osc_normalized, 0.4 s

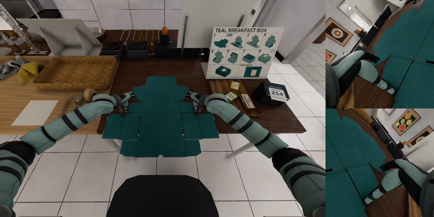R 560 -161 800, 21 9 -97, 89 39 23, 81, tips 12 -13 102, 18 89 104, 3 90 105. L 556 184 802, 21 -9 -97, -89 39 -22, 81, tips 13 11 103, 18 -89 104, 3 -90 105. Base. Head 0 47. Camera 140 0 1350, 57 0 -82, 0 -100 0

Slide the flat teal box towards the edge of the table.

[-0.044, 0.000, 0.000, -0.015, 0.014, 0.026, -1.00, 0.004, 0.002, 0.006, 0.000, 0.000, 0.000, 0.000, 0.000, 0.000, -0.043, -0.005, -0.004, 0.017, 0.019, -0.020, -1.00, 0.000, 0.000, 0.000, 0.000, 0.000, 0.000, 0.000, 0.000, 0.000, 0.000, 0.000, 0.000, 0.000, 0.000]
